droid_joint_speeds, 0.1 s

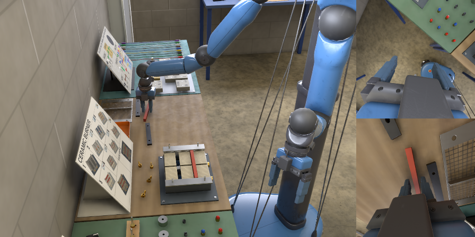R joints 36 28 50 0 -78 -98, 493 -511 842, 0 0 -100, 88 -47 0, 29. L joints 37 -7 134 0 -110 -27, 349 416 1050, 23 18 -96, 18 -97 -14, 94. Torso joints 804. Base. Camera 932 1017 1841, -31 -77 -56, -92 39 -2

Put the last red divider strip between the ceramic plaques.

[0.00, -0.01, 0.01, 0.00, -0.01, 0.00, 1.00, 0.00, 0.00, 0.00, 0.00, 0.00, 0.00, 0.00, 0.000, 0.000, 0.000, 0.00]
